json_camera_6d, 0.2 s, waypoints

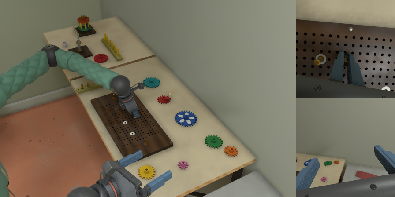R 11 176 862, 78 -35 52, 62 30 -72, 110. L -57 75 1574, 31 64 70, 33 62 -71, 9. Base. Camera 1121, 1 -76 -65
{"right": {"position": [0.011, 0.176, 0.862], "rotation": [-0.093, -0.886, -0.455, 0.625, 0.304, -0.719], "gripper": 0.110}, "left": {"position": [-0.057, 0.075, 1.574], "rotation": [0.891, -0.453, 0.021, 0.331, 0.619, -0.712], "gripper": 0.009}, "base": [0.000, 0.000, 0.000]}

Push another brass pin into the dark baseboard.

{"right": {"position": [0.011, 0.176, 0.862], "rotation": [-0.093, -0.886, -0.454, 0.624, 0.303, -0.720], "gripper": 0.110}, "left": {"position": [-0.057, 0.078, 1.578], "rotation": [0.893, -0.448, 0.026, 0.332, 0.620, -0.711], "gripper": 0.000}, "base": [0.000, 0.000, 0.000]}
